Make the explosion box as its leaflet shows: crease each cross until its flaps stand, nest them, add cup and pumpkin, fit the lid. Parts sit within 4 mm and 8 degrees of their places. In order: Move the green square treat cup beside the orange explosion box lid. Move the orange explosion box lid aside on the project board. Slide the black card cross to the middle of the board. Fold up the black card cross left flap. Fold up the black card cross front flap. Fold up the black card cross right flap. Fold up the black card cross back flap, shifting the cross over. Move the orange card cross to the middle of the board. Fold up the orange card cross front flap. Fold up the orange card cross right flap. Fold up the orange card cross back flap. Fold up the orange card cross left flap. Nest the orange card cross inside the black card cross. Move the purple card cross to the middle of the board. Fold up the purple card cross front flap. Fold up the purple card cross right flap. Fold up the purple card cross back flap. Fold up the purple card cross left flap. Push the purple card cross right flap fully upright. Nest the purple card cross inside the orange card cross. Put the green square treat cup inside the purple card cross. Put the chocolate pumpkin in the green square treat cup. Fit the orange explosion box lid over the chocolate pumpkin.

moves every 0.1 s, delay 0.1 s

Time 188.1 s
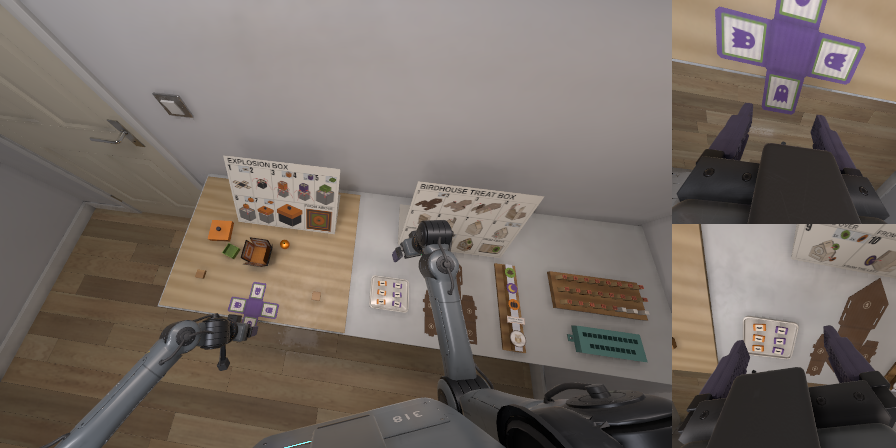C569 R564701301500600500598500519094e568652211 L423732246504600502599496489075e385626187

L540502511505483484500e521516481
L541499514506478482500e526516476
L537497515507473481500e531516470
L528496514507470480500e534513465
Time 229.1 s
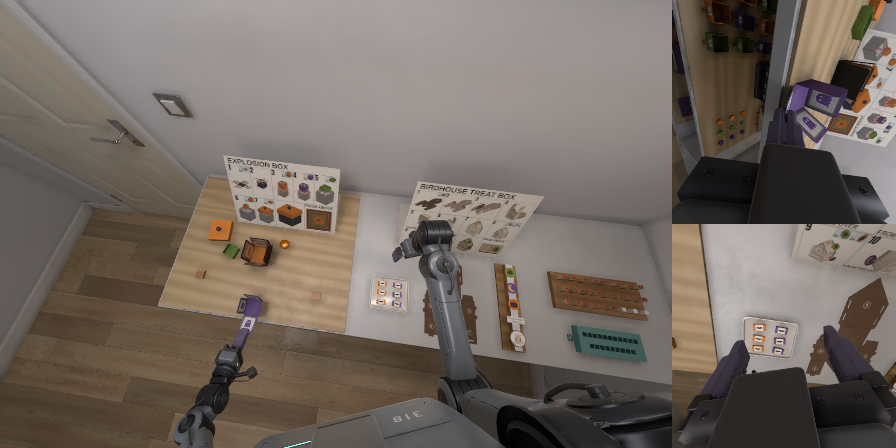C569 R564701301500600500598500519094e568652211 L420738245512563576509423563002e453642157

L502490510479500503506
L501492510476500503490
L500493511474500504500
L501494511474500504500
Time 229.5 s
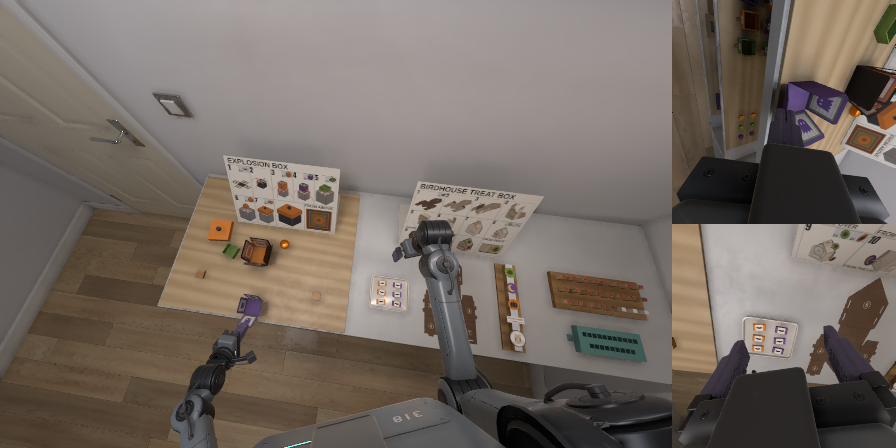C569 R564701301500600500598500519094e568652211 L420734249509582556512443582000e456642158

L502495512474500504500
L502497512474500504500
L502498512473500504500
L502499512473500504500
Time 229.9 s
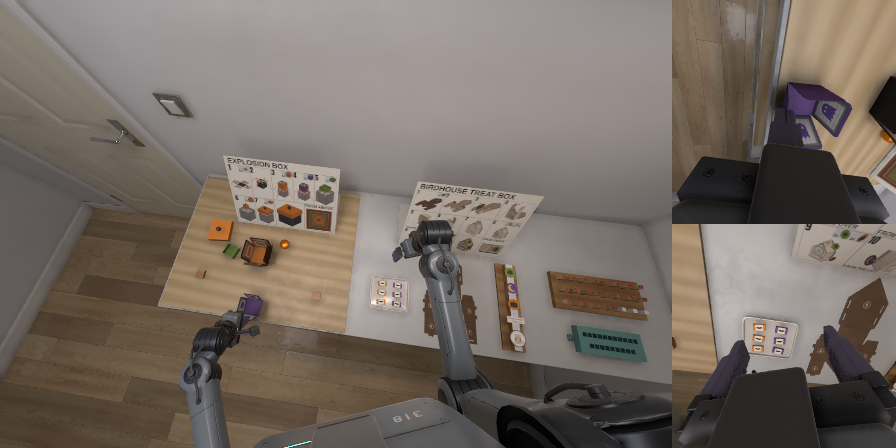C569 R564701301500600500598500519094e568652211 L421732254503598520515479597000e453646167

L502501513474500504500
L502502512474500503500
L501503511473500503500
L501504512474501504500
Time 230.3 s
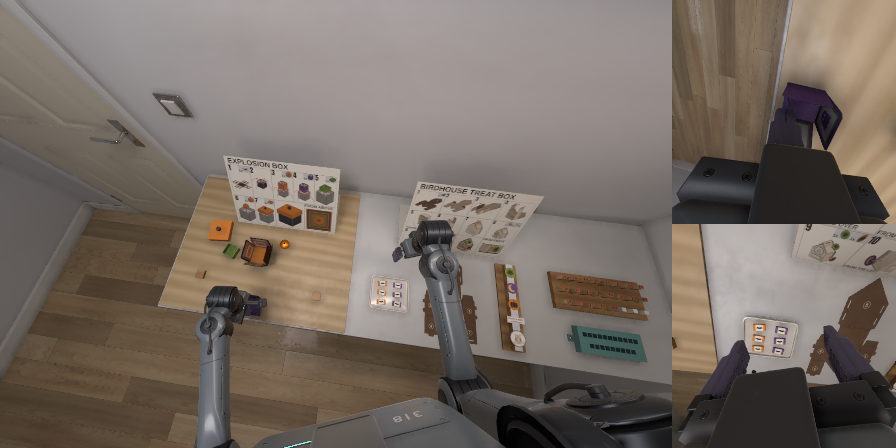C569 R564701301500600500598500519094e568652211 L422732259497598481514519597000e442651186

L501506512480501503500
L501508512489500502500
L502511513504500499500
L502514514518500497500
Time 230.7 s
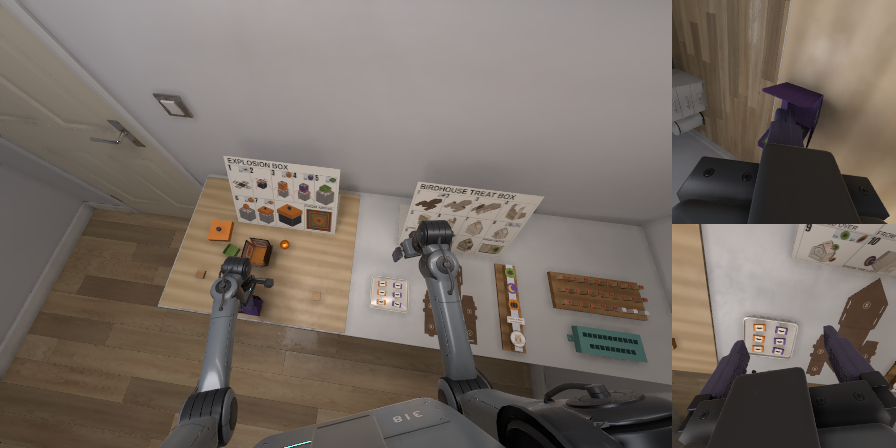C569 R563701301500600500598500519094e568652211 L422734264492588452513548587000e436651208

L502514511522500497500
L502512507518500498500
L501508503511500499497
hold
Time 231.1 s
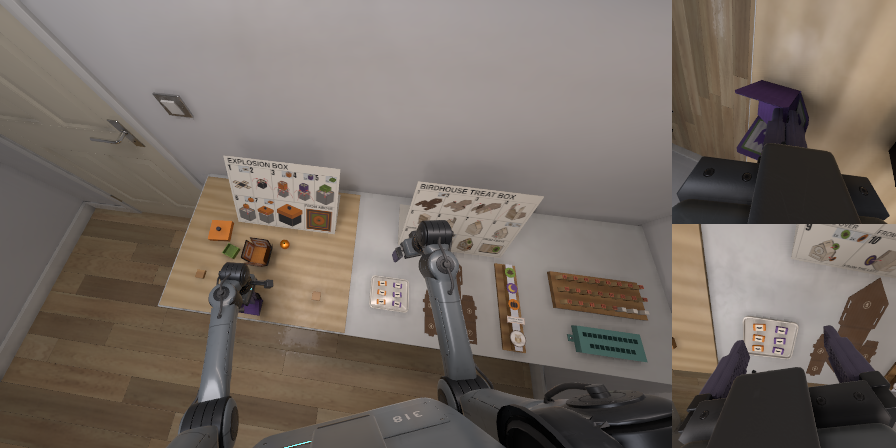C569 R563701301500600500598500519094e568652211 L423739270496597476514525596006e438652200

L501504499502500500497
L501503499502500500506
hold
hold
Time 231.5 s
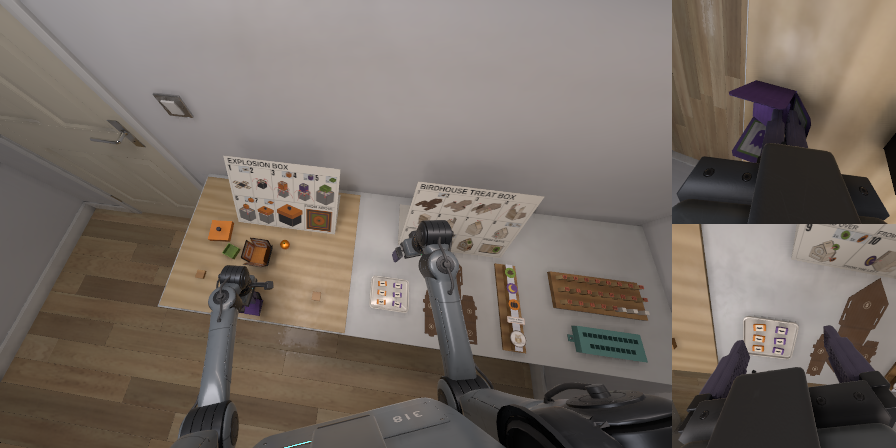C569 R563701302500600500598500519094e568652211 L423739270496597478514523596007e438652199

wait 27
L500502499
hold
hold
hold
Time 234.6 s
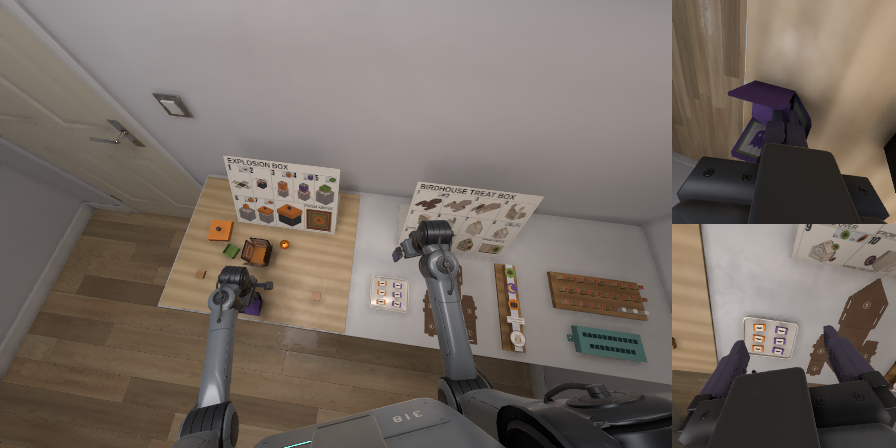C569 R564701301500600500598500519094e568652211 L423739270496597478514523596007e438652199

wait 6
L500494495
L499486490502500499500
L498484485503500499500
L498485481504500499506
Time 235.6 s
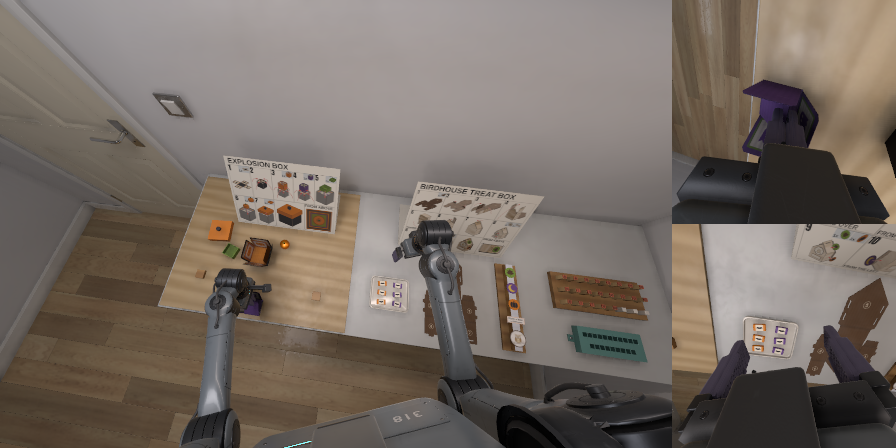C569 R564701301500600500598500519094e568652211 L423735267497598479514521597005e439652196

L498489479508500499506
L497493479512500499506
L497497482514500498500
L497499487514500498500e515493471
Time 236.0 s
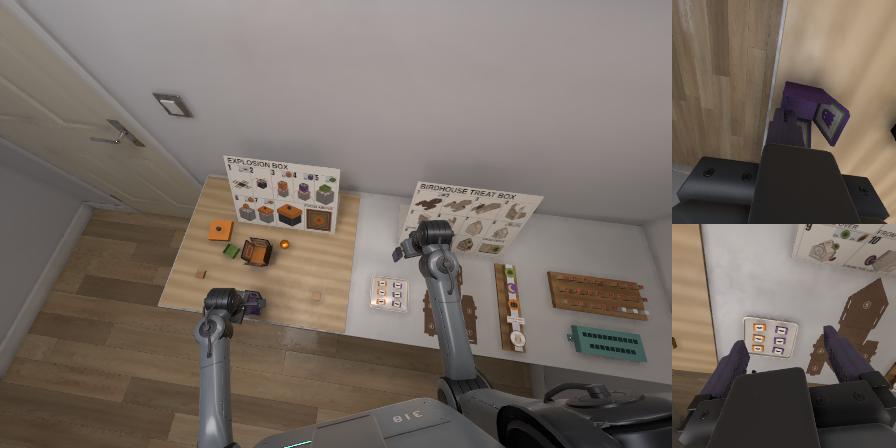C569 R564701301500600500598500519094e568652211 L422731258499600493515507599002e444651181

L499500493509500499490
hold
hold
hold
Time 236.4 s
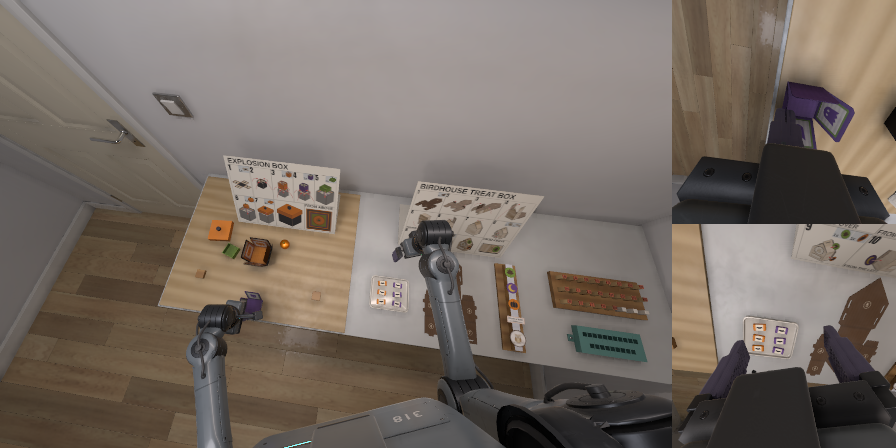C569 R564701302500600500598500519094e568652211 L421731256500600503515497599000e448649173

hold
hold
L500500500500500500522
hold
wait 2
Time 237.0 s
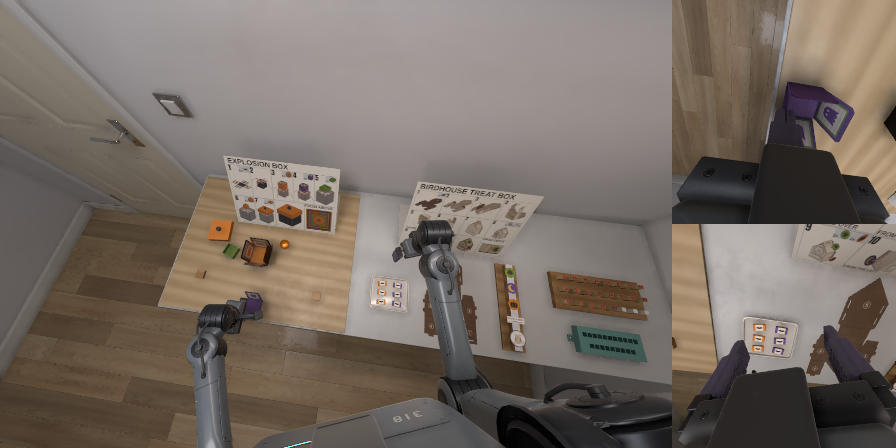C569 R564701301500600500598500519094e568652211 L421731256500600503515497599004e448649173

hold
hold
L500499500
L500493502499500500500
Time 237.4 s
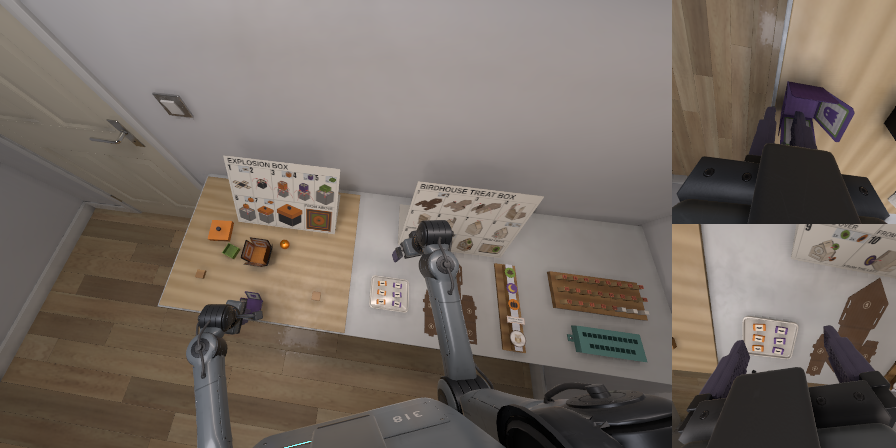C569 R564701301500600500598500519094e568652211 L421731256500600503515497599022e448649173

L501487506497500501500
L503490519491500501500
L504497531485500502500
L504499540482500503500
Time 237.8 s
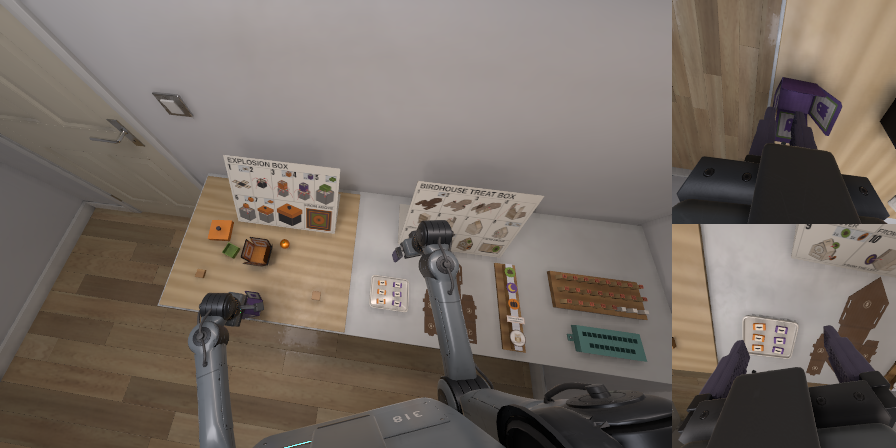C569 R564701301500600500598500519094e568652211 L423727263499600491515510598022e445651184

L504500538481500503500
L504503528485499502500
L502507517490499501500
L501512504495500500500
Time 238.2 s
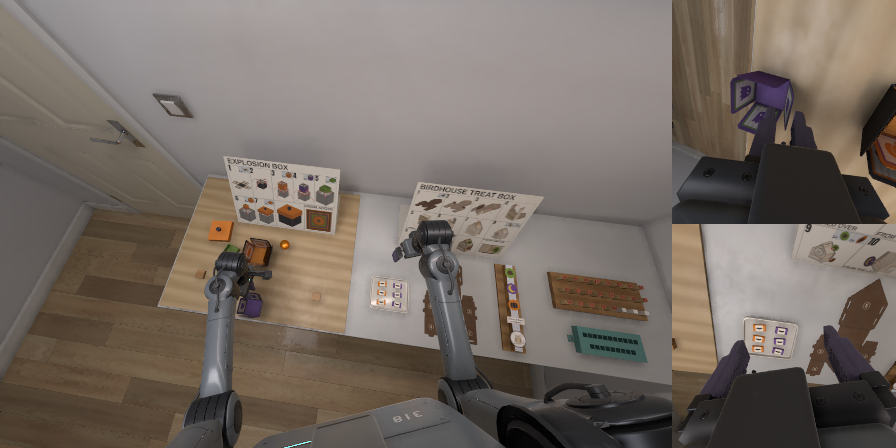C569 R564701302500600500598500519094e568652211 L424729276495595468513532594022e438651208

L500512498
L500508497
hold
hold
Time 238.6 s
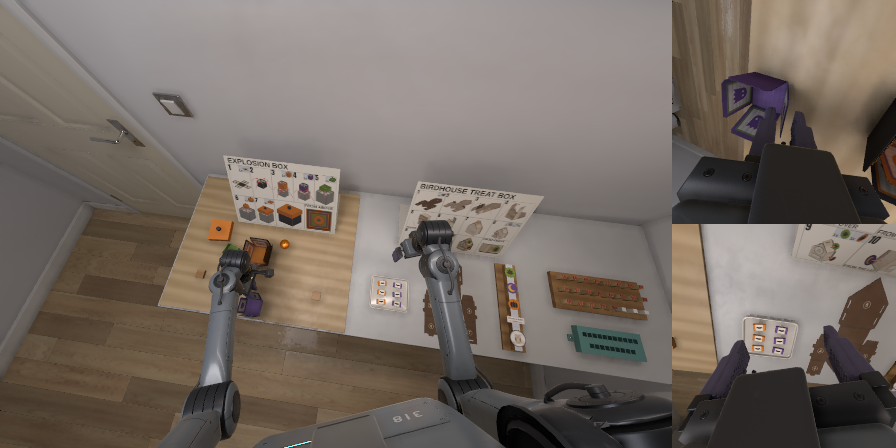C569 R564701301500600500598500519094e568652211 L424732275495594467513533593022e438651209

hold
L499500499500500500478
L499500499
L499500499501500500500
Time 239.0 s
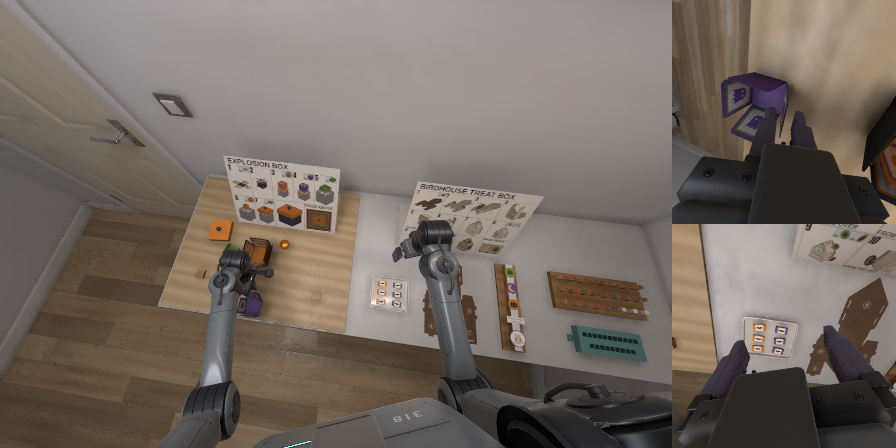C569 R564701301500600500598500519094e568652211 L424732275495594467513533593022e438651209

L500500500
hold
L500500500
L500500498503500500500
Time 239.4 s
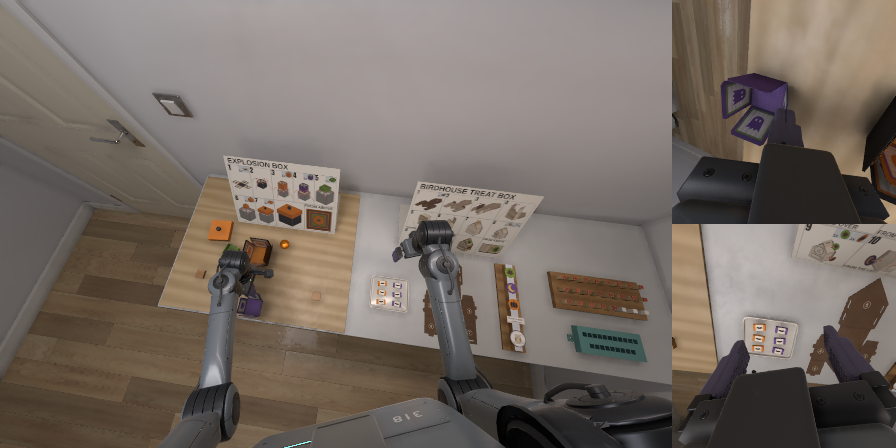C569 R564701301500600500598500519094e568652211 L424732275495595468513532594000e438651208

L500499497506500499500
L500499496507500499500
L499499496508500499500
L499500496508500499500
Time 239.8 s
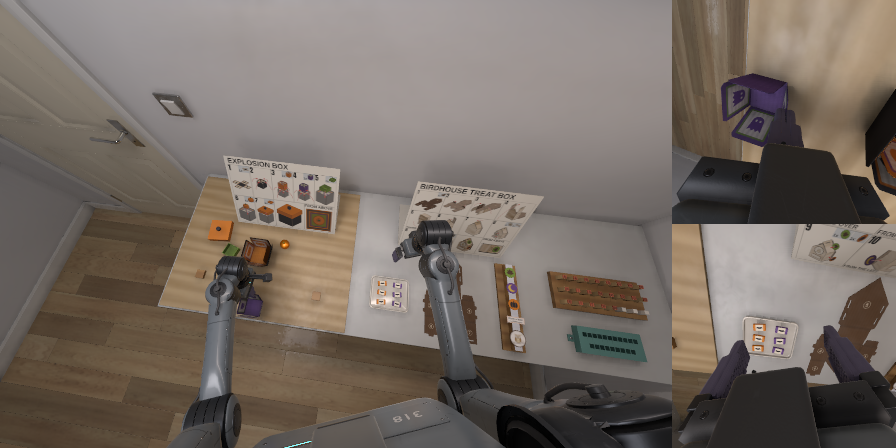C569 R564701301500600500598500519094e568652211 L424732274496597476514524596000e439652203

L500500496508500499500
L500500497508500499500
L500500496507500499500
L499500496507500499500
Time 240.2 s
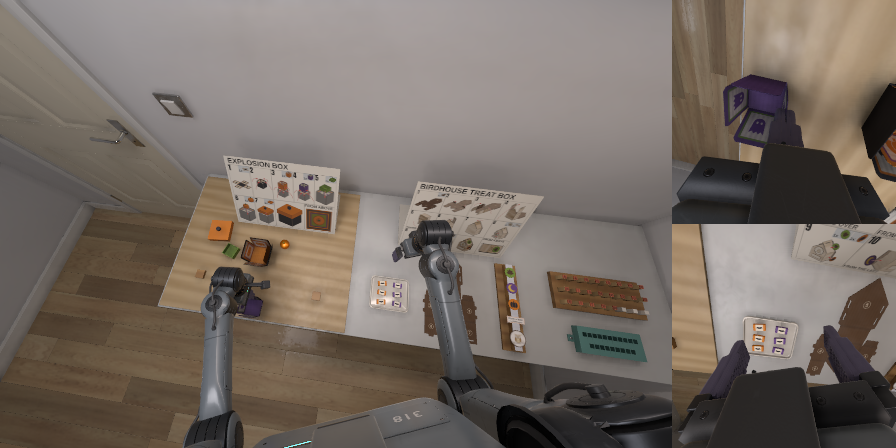C569 R564701301500600500598500519094e568652211 L423732272498599488514512598000e441652195

L499500496507500499500
L500500497505500500500
L500500499
hold
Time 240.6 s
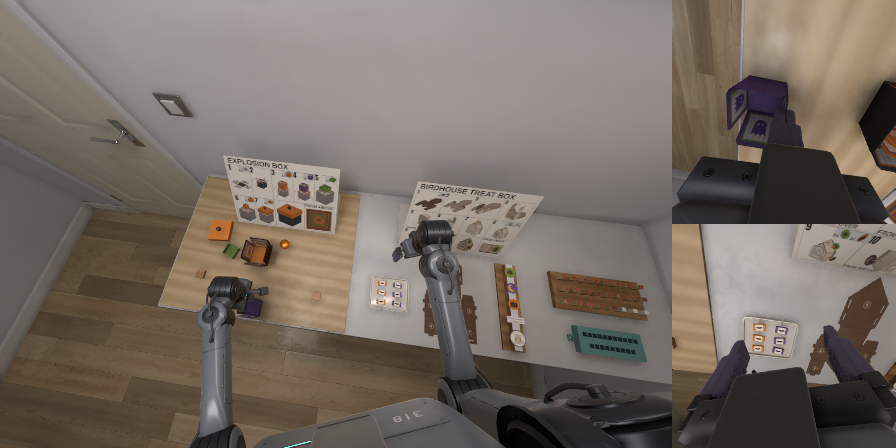C569 R564701301500600500598500519094e568652211 L423732271499600497514503599000e443652188

hold
L500500500500500500522
hold
hold
hold
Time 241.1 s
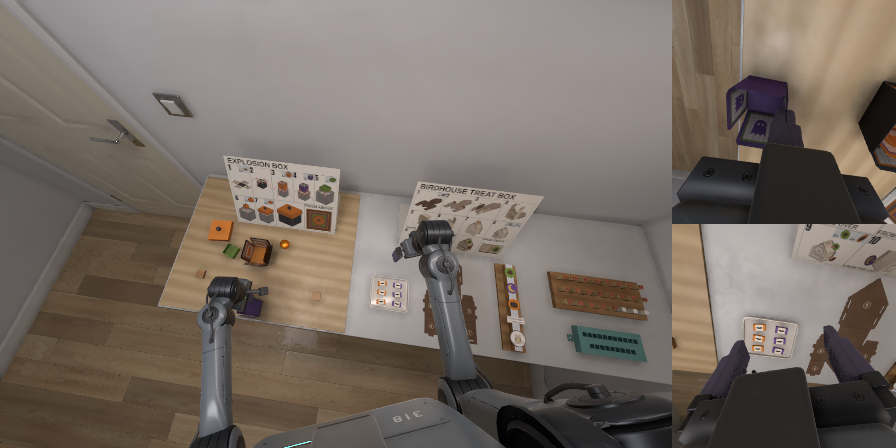C569 R564701301500600500598500519094e568652211 L423731271499600497514503599010e443652188

hold
hold
L500499500
L501492500499502500500
L502485499499505501500
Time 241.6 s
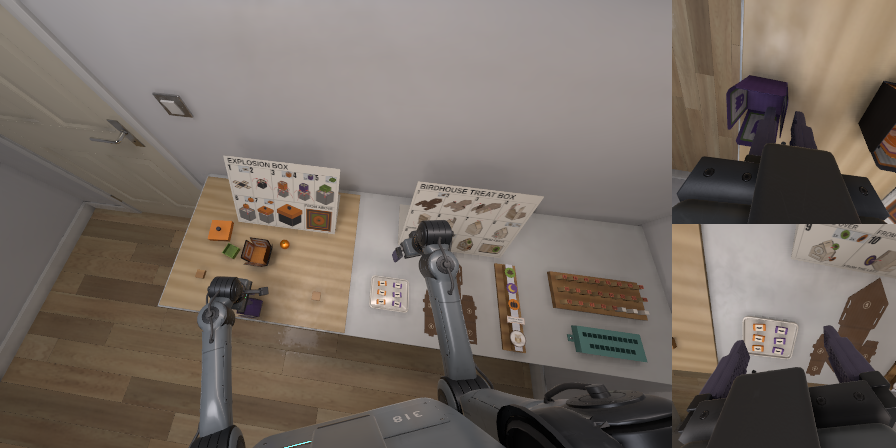C569 R564701301500600500598500519094e568652211 L423731271499600497514503599022e443652188

L504488497498516503500
L507496493497527504500
L509500491496534505500
L511500491495537506500
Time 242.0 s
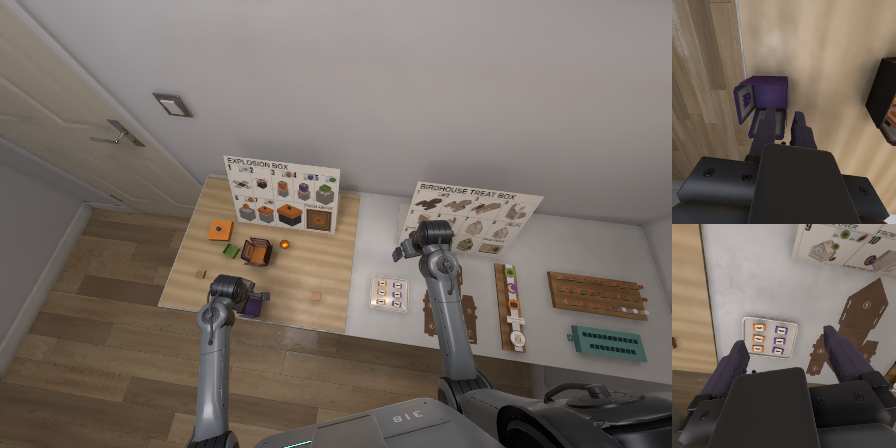C569 R563701301500600500598500519094e568652211 L426727269493600494543508590022e436651185

L510500491495538506500
L510500492495538506500
L511500492495538506500
L511500493495537506500e465490511
